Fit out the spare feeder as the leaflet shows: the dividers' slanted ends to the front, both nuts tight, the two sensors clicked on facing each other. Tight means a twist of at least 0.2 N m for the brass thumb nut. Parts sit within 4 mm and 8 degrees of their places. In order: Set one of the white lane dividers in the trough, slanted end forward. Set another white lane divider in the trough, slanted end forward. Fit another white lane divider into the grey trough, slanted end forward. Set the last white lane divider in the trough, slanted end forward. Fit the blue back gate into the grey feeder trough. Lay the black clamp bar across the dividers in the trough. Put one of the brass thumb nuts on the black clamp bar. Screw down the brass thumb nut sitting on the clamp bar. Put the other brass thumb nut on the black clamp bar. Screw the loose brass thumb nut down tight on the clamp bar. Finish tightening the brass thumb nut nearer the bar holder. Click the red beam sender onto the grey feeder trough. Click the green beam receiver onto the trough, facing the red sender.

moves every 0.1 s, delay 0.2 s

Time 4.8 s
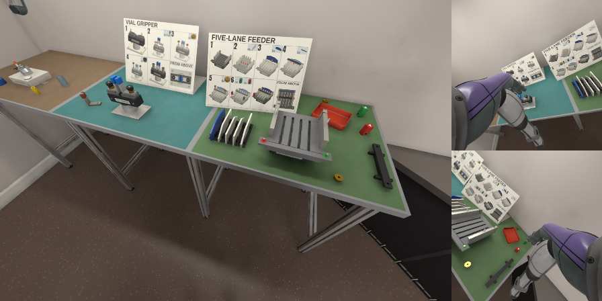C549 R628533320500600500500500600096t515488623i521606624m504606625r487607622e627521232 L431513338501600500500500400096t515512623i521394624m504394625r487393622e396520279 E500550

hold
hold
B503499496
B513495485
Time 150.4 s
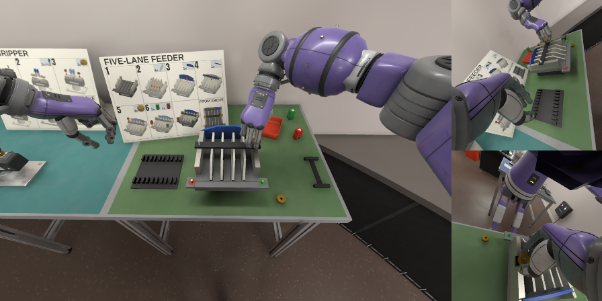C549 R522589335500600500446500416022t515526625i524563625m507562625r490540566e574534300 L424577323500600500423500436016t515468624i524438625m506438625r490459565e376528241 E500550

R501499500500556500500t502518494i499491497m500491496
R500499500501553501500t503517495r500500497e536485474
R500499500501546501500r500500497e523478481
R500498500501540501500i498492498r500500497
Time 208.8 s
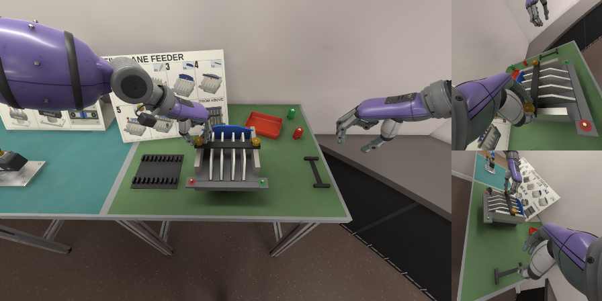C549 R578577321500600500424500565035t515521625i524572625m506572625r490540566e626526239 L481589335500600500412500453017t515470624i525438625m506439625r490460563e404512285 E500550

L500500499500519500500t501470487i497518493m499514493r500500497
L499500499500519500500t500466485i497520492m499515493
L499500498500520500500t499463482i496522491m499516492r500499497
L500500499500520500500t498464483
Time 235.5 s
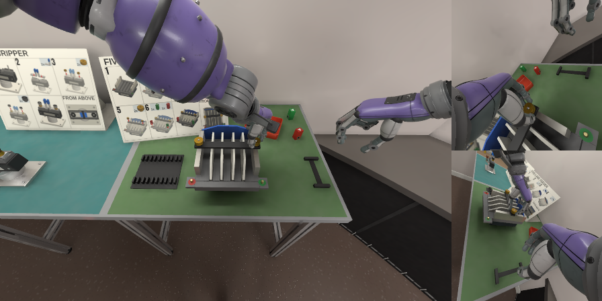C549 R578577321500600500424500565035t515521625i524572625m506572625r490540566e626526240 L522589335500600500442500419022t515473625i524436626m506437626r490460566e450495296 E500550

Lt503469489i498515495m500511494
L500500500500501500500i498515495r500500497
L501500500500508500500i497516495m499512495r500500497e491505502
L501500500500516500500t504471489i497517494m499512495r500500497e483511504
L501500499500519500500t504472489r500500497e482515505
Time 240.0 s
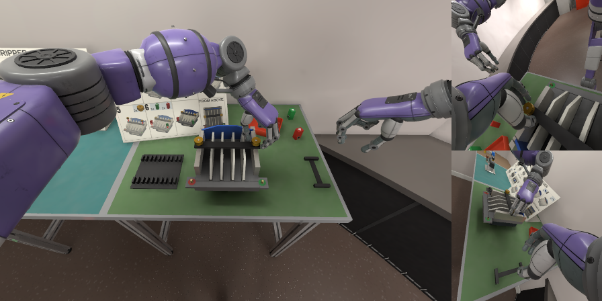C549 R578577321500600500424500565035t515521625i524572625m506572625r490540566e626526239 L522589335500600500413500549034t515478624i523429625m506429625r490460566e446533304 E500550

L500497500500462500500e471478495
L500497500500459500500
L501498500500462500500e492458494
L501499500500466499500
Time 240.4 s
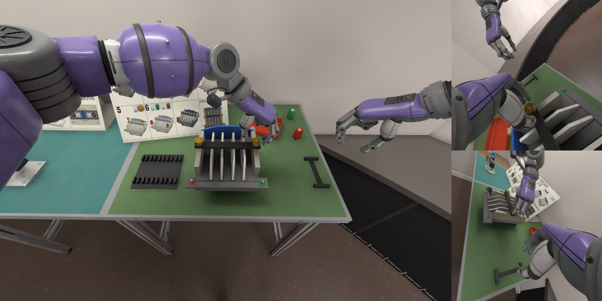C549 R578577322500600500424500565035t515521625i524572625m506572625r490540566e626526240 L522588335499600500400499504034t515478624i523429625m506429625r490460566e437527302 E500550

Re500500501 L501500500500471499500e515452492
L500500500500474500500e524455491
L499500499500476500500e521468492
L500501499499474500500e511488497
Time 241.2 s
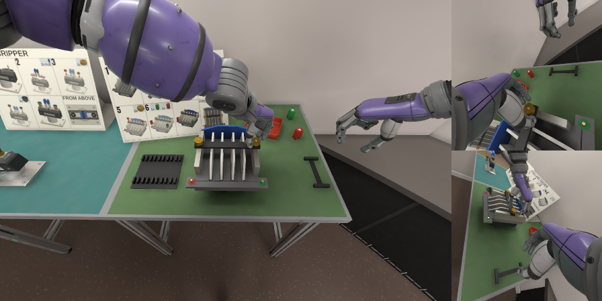C549 R578577321500600500424500565035t515521625i524572625m506572625r490540566e626525240 L522588335499600500433499425034t515478624i523429625m506429625r490460566e443502298 E500550

L500502501500494500500t500496500i500504500m500505500
hold
Lt500496500i500504500m500505500
Lt500497500i500504500m500505500
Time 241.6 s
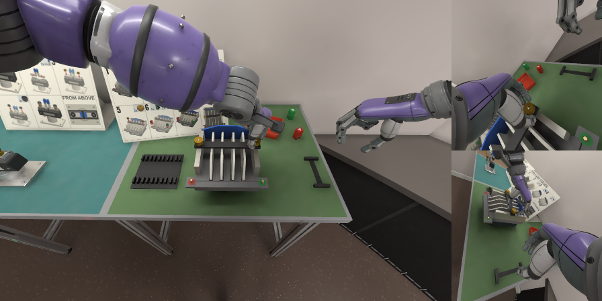C549 R578577321500600500424500565035t515521625i524572625m506572625r490540566e626526239 L522589335500600500448500415029t515476624i523431625m506432625r490460566e442508300 E500550

Lt499497500i500504500m500505500
Lt499501500i500504500m500505500
Li500505500m500505500
Lt500495499i500502499m500502499
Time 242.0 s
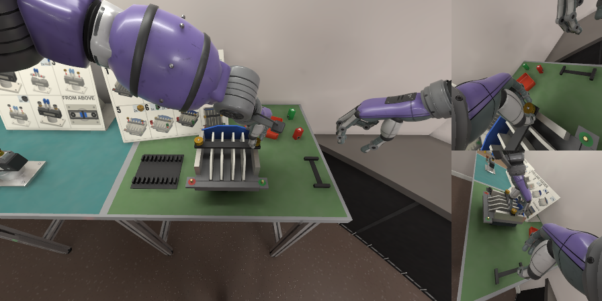C549 R578577321500600500424500565035t515521625i524572625m506572625r490540566e626526239 L522589335500600500447500415022t515473624i524436625m506438626r490460566e442507300 E500550

L500500499t502479494i499508497m500508495r500500498
Lt504466487i498514494m499514492r500500497
Lt504463484i497518493m499518491
Li497519493r500500497
L501500500500507500500m500518491r500500497
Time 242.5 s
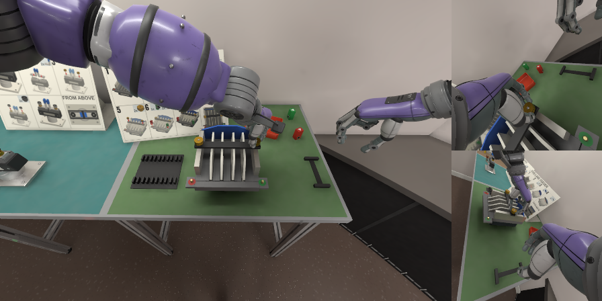C549 R578577321500600500424500565035t515521625i524572625m506572625r490540566e626526239 L522589335500600500447500415017t516470624i524438625m506439625r490460564e442507300 E500550

L500500500500515500500
L500500499500518500500t503464484m500517492r500500497
L501500498500520500500
L501500498499520500500t500464483i496520492m499516492r500499497
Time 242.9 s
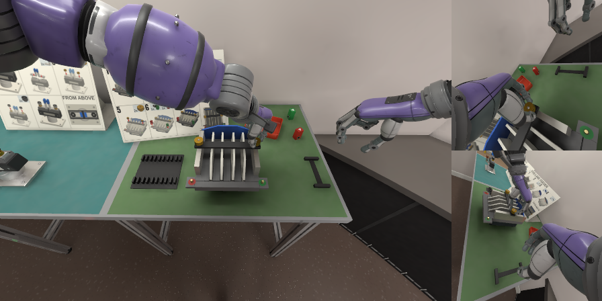C549 R578577321500600500424500565035t515521625i524572625m506572625r490540566e626526239 L522589335500600500436500423016t518470624i524438625m506440624r490460561e441508300 E500550

L502500497499520500500
L502500496500520500500m498513493r500499498
L502500495500520499500
L502500495499520500500t497465484i498522491r500499499
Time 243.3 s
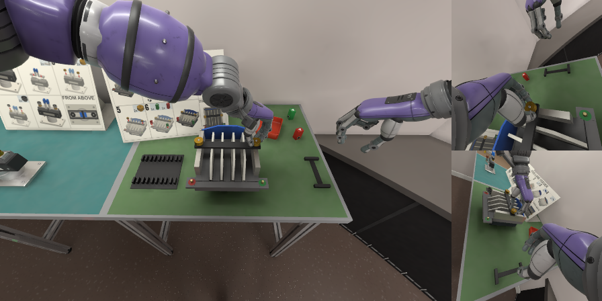C549 R578577321500600500424500565035t515521625i524572625m506572625r490540566e626526239 L521589336499600500417500444016t519470624i523436626m507443624r490459557e438507299 E500550

L502500496499521500500
L502499496500521500500
L502499496500520500500t494466484i496523490m501510495r500499499
L502499496499520500500
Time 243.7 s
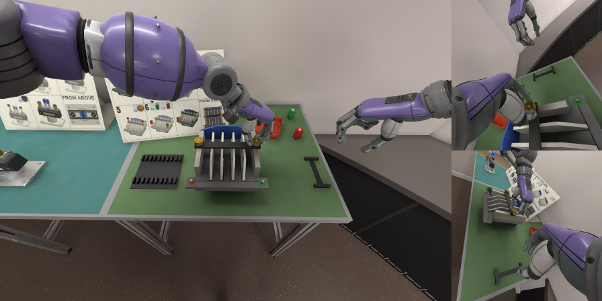C549 R578577321500600500424500565035t515521625i524572625m506572625r490540566e626526239 L521589335500600500404500471013t522468623i525435626m504445623r490458556e434515300 E500550

L502499495499521500500t491467484i496525490m501508496e506518503
L502499494499521500500
L501500492499521501500t509477490i495528489m500511494
L498500493499521501500t513480491i494522492
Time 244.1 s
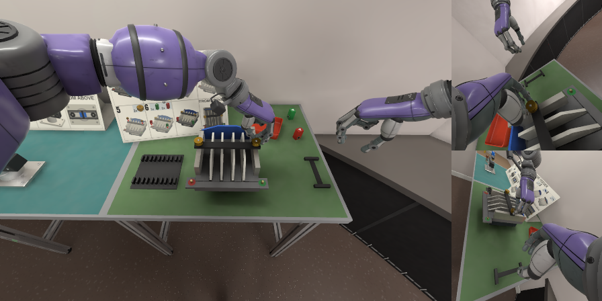C549 R578577321500600500424500565035t515521625i524572625m506572625r490540566e626526239 L522589336501600501400501499001t506459620i526436625m506448622r490457555e434525301 E500550

L495502496499521501500t513483493i495518493
L494503498499520501500t514481491i498519492m504513493
L494504498500519502500t514481491m504515493
L494504498500514502500t514481490i497521491m504516492
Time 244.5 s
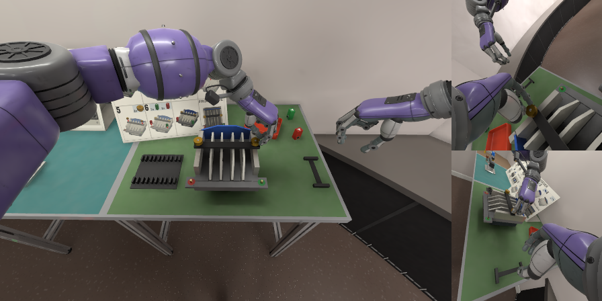C549 R578577321500600500424500565035t515521625i524572625m506572625r490540566e626526239 L523588335502600501404501529000t505450617i523442625m501447623r490457555e440531303 E500550

Lt513480490
Lm501519489
Li499521491
Lt511483491
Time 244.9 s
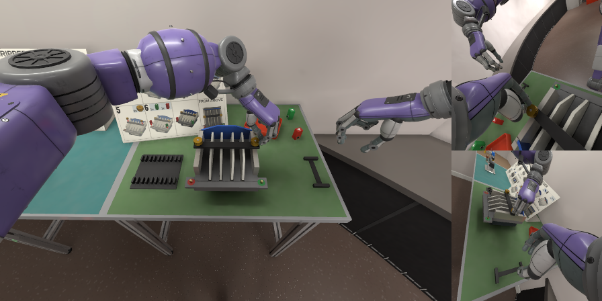C549 R578577321500600500424500565035t515521625i524572625m506572625r490540566e625526240 L523588335501600501410501543000t507448617i520443625m506444626r490457555e444533303 E500550

Lt510490496i500516494m499514492r500501502
Lt507509504i499501498m500500497r500501505
Lt504526507i499489500m500488499r500504507
Lt504531507i500487500m501486499r500503507
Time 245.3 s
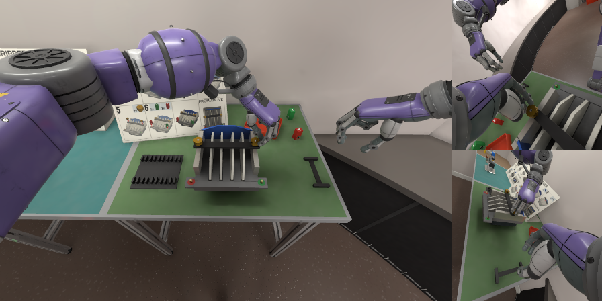C549 R578577321500600500424500565035t515521625i524572625m506572625r490540566e625526240 L523588335501600501410501543000t507448617i525444625m506443626r490458556e444533303 E500550

Lt506537508i500486500r500501506
Lt508540508i499493501
Lt512541507i499498500
Lt515538504
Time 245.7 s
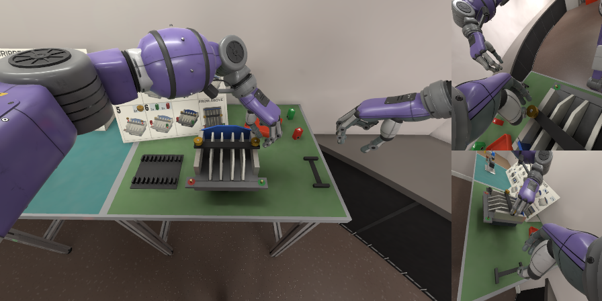C549 R578577322500600500424500565035t515521625i524572625m506572625r490540566e625526240 L523588335502600501410501544011t505455617i525429625m506429625r490460565e444533304 E500550

L498502500499500500500t508507501
Lt500489500e501496500
Lt497483500
hold
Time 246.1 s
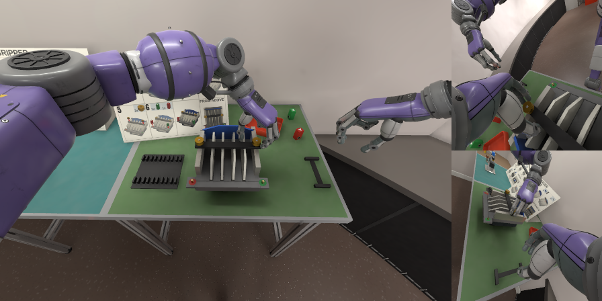C549 R578577321500600500424500565035t515521625i524572625m506572625r490540566e626526239 L522589335501600500410500543050t519493624i524429625m506429625r490460566e444533303 E500550

Lt498494500
hold
hold
hold
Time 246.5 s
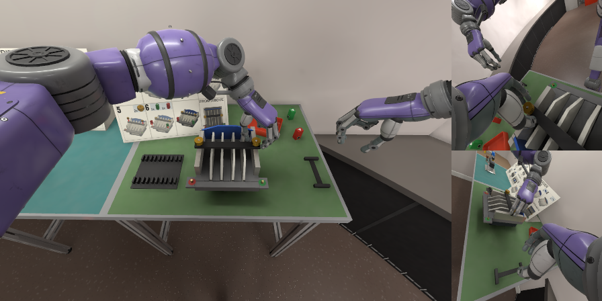C549 R578577321500600500424500565035t515521625i524572625m506572625r490540566e626526239 L522589335500600500410500543035t515478624i524429625m506429625r490460566e444532303 E500550

hold
L500498500500493500500
L500497500500484500500
L499496500500469501500
L500496500500457500500e473468494
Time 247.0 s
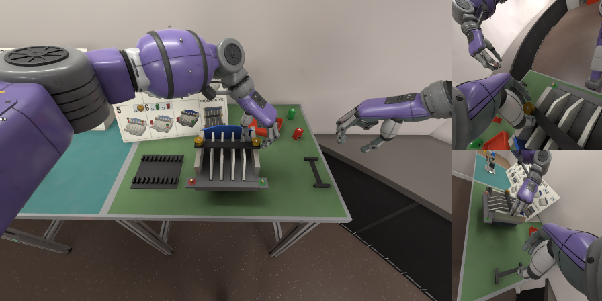C549 R578577321500600500424500565035t515521625i524572625m506572625r490540566e626526239 L522589335500600500409500542034t515478625i524429625m506429625r490460566e443532303 E500550

L501497500500459499500e483457493
L500499499500466499500
L500500499500471500500
L500500500500472500500
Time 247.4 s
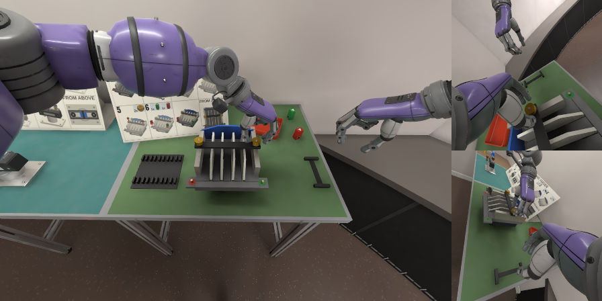C549 R578577321500600500424500565035t515521625i524572625m506572625r490540566e626526240 L522587335500600500401500487034t515478625i524429625m506429625r490460566e435520301 E500550

L500501500500474500500e516470494
L500502499500475500500e507490498
L500503500500474500500e500509503
L501502501500477499500e496517505
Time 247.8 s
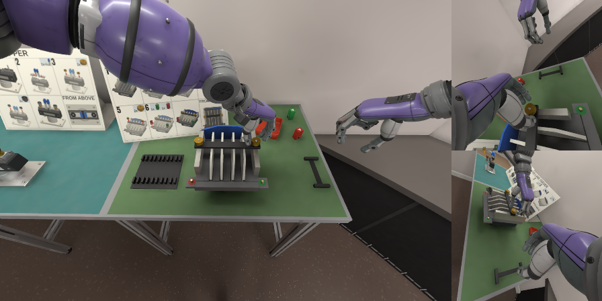C549 R578577321500600500424500565035t515521625i524572625m506572625r490540566e626526240 L522587335499600500412500452034t515478625i524429625m506429625r490460566e440504299 E500550

L501502501500484499500
L501501501501491500500t500496500i500504500m500504500e498510502
Lt500495500
L499501500500499500500t500495500i500504500m500504500
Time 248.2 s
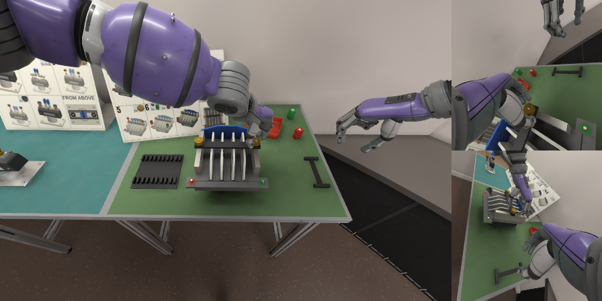C549 R578577322500600500424500565035t515521625i524572625m506572625r490540566e626526239 L522588335500600500435500424034t515478625i524429625m506429625r490460566e440508300 E500550

L500499501t500495500i500504500m500504500
Lt500495500i500504500m500504500
Lt500500499i500504500m500504500
Lt500500499i500504500m500504500
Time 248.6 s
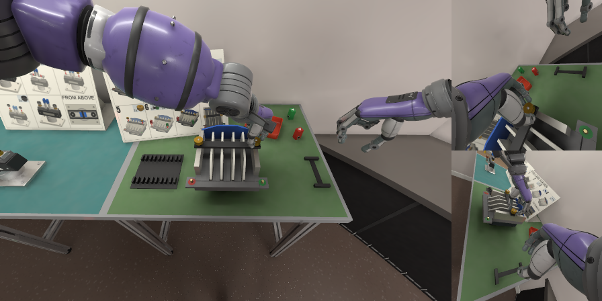C549 R578576321500600500424500565035t515521625i524572625m506572625r490540566e626526239 L522589335500600500438500422025t515473625i524434625m506433625r490460566e439509300 E500550

Li499500500m500504500
Lt501487497i499504498m500504498r500500499
Lt503472491i498511496m499509495r500500497
Lt504466487i498514495m499512494
Lt503472490i499512496m499511495r500500497
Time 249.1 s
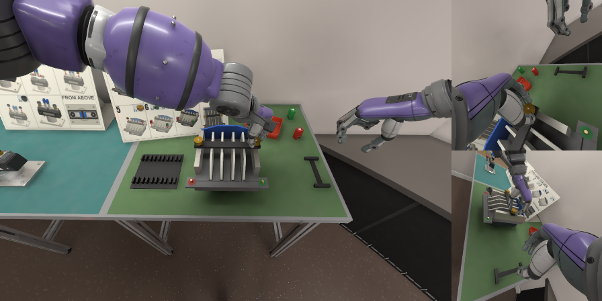C549 R578576321500600500424500565035t515521625i524572625m506572625r490540566e626526239 L522589335500600500438500422021t515473624i523437625m506438625r490460566e439509300 E500550

L501499500500503500500t504470488i498514495m500512495r500500497
L501499500500511500500t505467486i498517494m500513494
L501500499500517500500t505463483i497518493m500515493r500500497
L501500499500519500500r500499497e496495498
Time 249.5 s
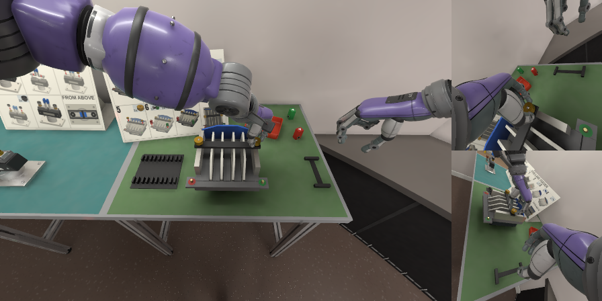C549 R578576321500600500424500565035t515521625i524572625m506572625r490540566e626526239 L522589335500600500435500424017t515470624i524437625m506439624r490460561e439509300 E500550

L501499499500520500500t503464483
L501500499500520500500r500499498
L501500499500520500500
L501500498500520500500t499465484r500499498
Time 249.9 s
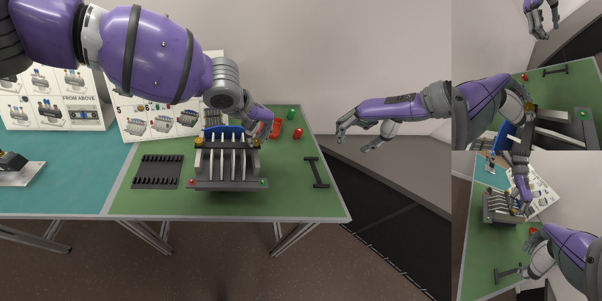C549 R578577322500600500424500565035t515521625i524572625m506572625r490540566e626526239 L522589335500600500416500446016t519469624i524437625m506439624r490459558e437509300 E500550

L501500498499520500500
L500500498499520500500t495465484i497519493m499513494
L500500497500520500500
L500500497500520500500t491466484i496520492r499499500
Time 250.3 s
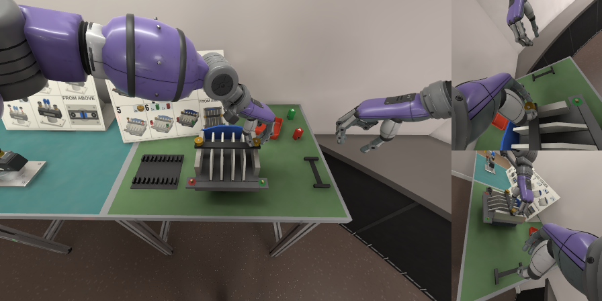C549 R578577321500600500424500565035t515521625i524572625m506572625r490540566e626526239 L522589335500600500404500472015t523468624i524437625m506441624r490458556e434516301 E500550

L501500498499520500500
L501500498499521500500t489468484m501512493
L501499498500521500500
L500499498500521500500t485469484i498522491m502511494e513509503
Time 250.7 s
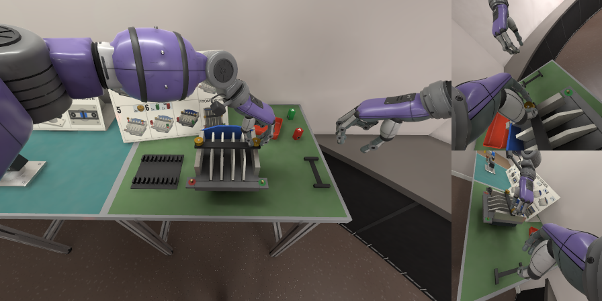C549 R578577322500600500424500565035t515521625i524572625m506572625r490540566e626526239 L522589335500600500400500500012t526466623i523436625m504442624r489457556e434526302 E500550

L500499497499521500500
L499499500500521501500t483470485m502514493
L499499504501519500500i498513495m500517492
L500499506501519500500i498508497m499519490
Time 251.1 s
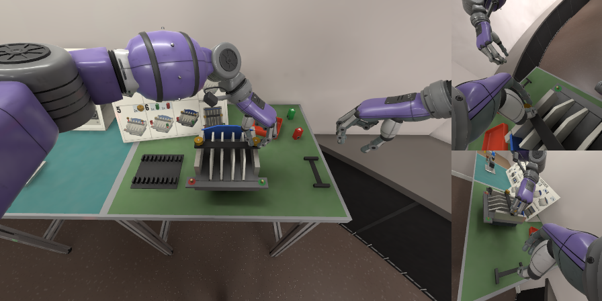C549 R578577322500600500424500565035t515521625i524572625m506572625r490540566e626526240 L522589334500600499405500530009t523464623i523443623m506437625r489457556e439531303 E500550

L501499508501516500500t499471485i498507497m498517492
L502499508501509500500
hold
Lt494482490i499512496m500518492
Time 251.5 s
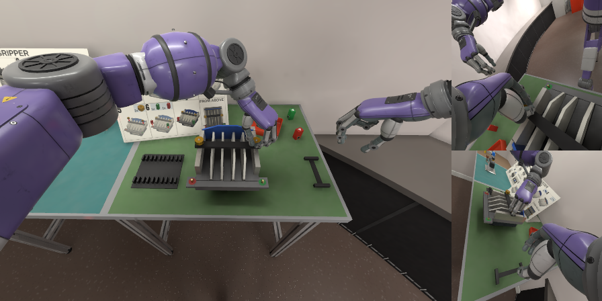C549 R578577322500600500424500565035t515521625i524572625m506572625r490540566e626526240 L521589333500600499415501552002t523459621i522446622m505437625r489457556e446534304 E500550

hold
Lt495485493i499511496m500517493
Lt492500500i499502498m499507496r501501503
Lt491520506i500490501m500494500r501503507
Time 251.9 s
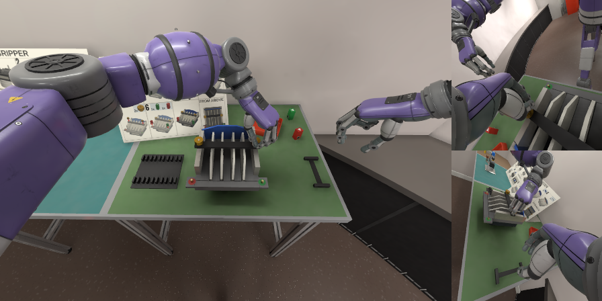C549 R578577322500600500424500565035t515521625i524572625m506572625r490540566e626526240 L522589334501600500417501555000t527449617i524445624m507440624r489457556e448534304 E500550

Lt489529507i501485502m499488501r500501506
L498499506t488534508i501487502m499487501r500501506
Lt483536507i500492501m499491501r500501504
Lt480536504m500497500
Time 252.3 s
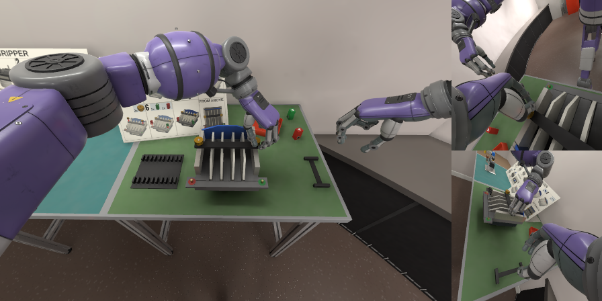C549 R578577322500600500424500565035t515521625i524572625m506572625r490540566e626526240 L522589334501600500416501555007t529455619i524433625m507433625r490459562e448534304 E500550

Lt486519500
Lt499498500m500501500r500500501
Lt504489500
Lt505488500
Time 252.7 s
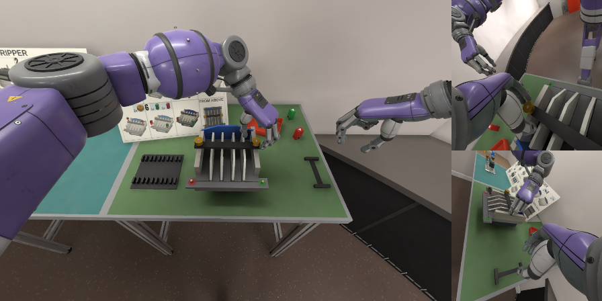C549 R578577321500600500424500565035t515521625i524572625m506572625r490540566e626526239 L522589335500600500416500554048t510491624i524429626m506427625r490460566e448534303 E500550

hold
hold
hold
hold
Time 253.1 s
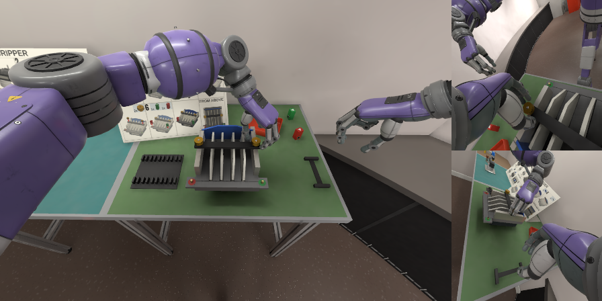C549 R578577321500600500424500565035t515521625i524572625m506572625r490540566e626526240 L522589335500600500416500554036t514479624i524428626m506428625r490460566e448534304 E500550

Rt500498500i499504501m500498499
Rt500489501i498514502m499485490
Rt500477501i496525501m499476474
Rt500472499i493525499m500474459
Rt500476497i494520496m501486462
Ri498511497m500496479
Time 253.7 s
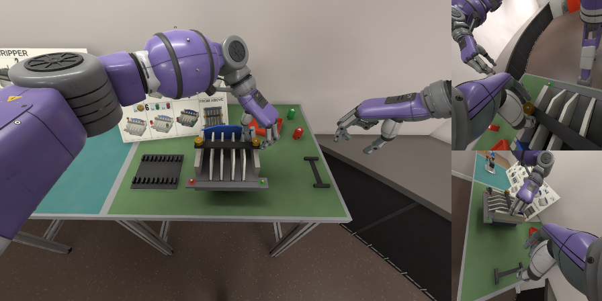C549 R578577321500600500424500565045t515511626i522586627m505557614r490540566e626526239 L522589335500600500416500554036t514479624i524428626m506428625r490460566e448534304 E500550

Ri498505498m501500490
hold
Rt500501501i498493502m501500497
R499505509500502500500t500507502i499488502
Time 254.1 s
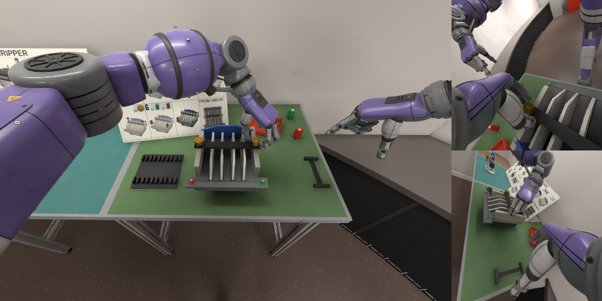C549 R578577321500600500424500565072t515488623i517606624m505544578r490540566e626526239 L522589335500600500416500554036t514479624i524428626m506428625r490460566e448534304 E500550

R497511520500505500500t501512501i500483501
R496518532500507500500t500514501i500488500
R495523541500509500500i500491499 L500499500
R495526546500511500500i500489500 L499491500500499500500
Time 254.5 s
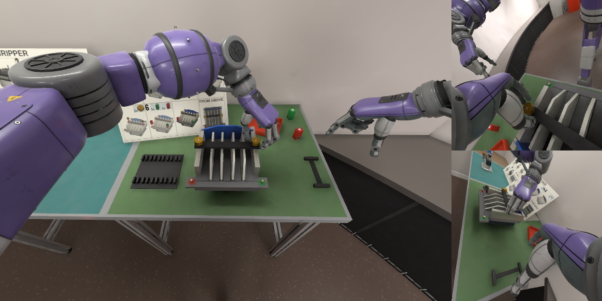C549 R578578324500600500426500567064t515491624i515596626m506544575r490540566e625524244 L522589335500600500416500554036t514479624i524428626m506428625r490460566e448534304 E500550

R494526547501511500500t500503498i500488500 L496481500500498500500e493486500
R494525546501511499500t500508499i500488500 L480478498500492500500e471483497
R494526546501512499500t500511500i500495500 L462481495500485500500e448485492
R493525546501511500500t500512500i500495500 L448488494499480500500e436489485
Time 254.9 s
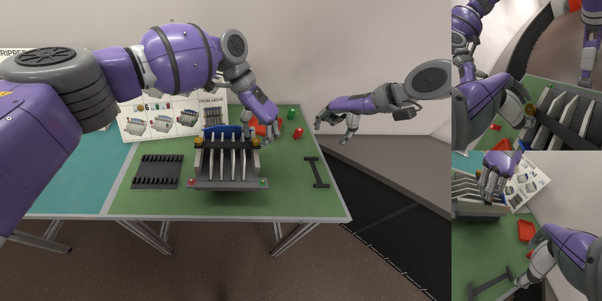C549 R576588342500600499436500577044t515504625i515581625m506544575r490540566e618521261 L521586335500600500415500553036t514479624i524428626m506428625r490460566e446531304 E500550

R494525545501511500500t500511500 L442492493499479500500e435491478
R496521539501510500500t500499500i500498500 L442494493500479499500e437492471
R497517532501508499500t501506499i501490498m500500498r500500499 L442496493500478500500e441494466
R498511518t500502500i500499500m499500500r500499500 L441497493499478500500e448494463
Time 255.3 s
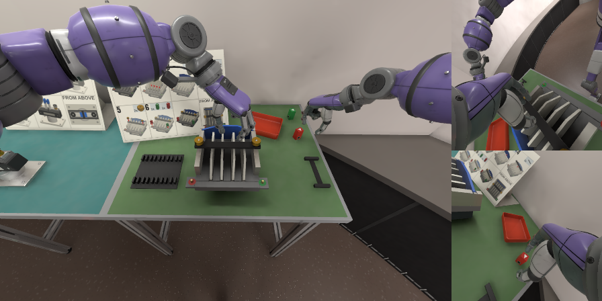C549 R573601364500600499451501587026t515517624i515572625m506544575r490540566e606524279 L501579332500600500404500528036t515479624i524428626m506428625r490460566e421526297 E500550

Rt500505500r500499500 L442498493499479500500
R501499501i500501500m500500501r500500501 L443498493500479500500
R501501500501501500500t501509498i501491498m500500498r500501498 L442499493499478500500
Rt500500501i500501500m501500500r500501500 L443498494499479500500
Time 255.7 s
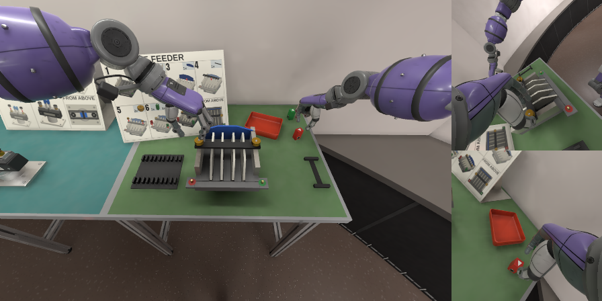C549 R572605373500600500457501590021t515521624i515569625m506544574r490540566e599528286 L475577329500600501400500495036t515479624i524428626m506428625r490460566e397523281 E500550

Rt500500501i499504501 L442499494500479500500e474501456
Rm500500501 L441499493500478501500
Rt500499500 L443499493500479501500
L450500494499482500500
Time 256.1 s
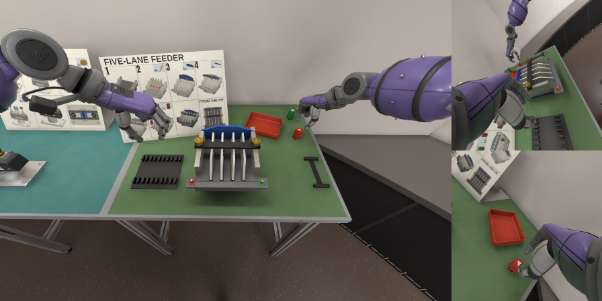C549 R572606373500600500458500591018t515523625i516568625m507543574r490541566e599528286 L449577326501600500407501463036t515479624i524428626m506428625r490460566e382525260 E500550

L460500496499486500500
L477500498500491501500
L492500499
hold
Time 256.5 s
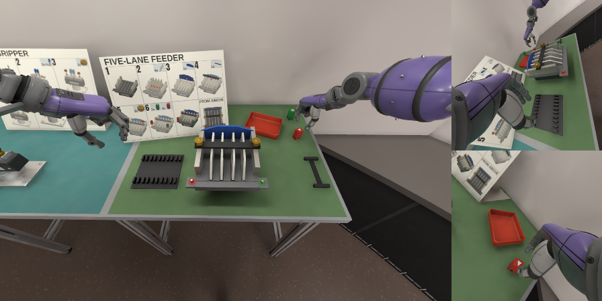C549 R572606373500600500458500591020t515522625i515571625m506543574r490541566e599528286 L428577324501600500421500439036t515479624i524428626m506428625r490460566e376527244 E500550

hold
R500509500500504500500
R500517500500507500500e497506503
R500520500500505500500e498513502
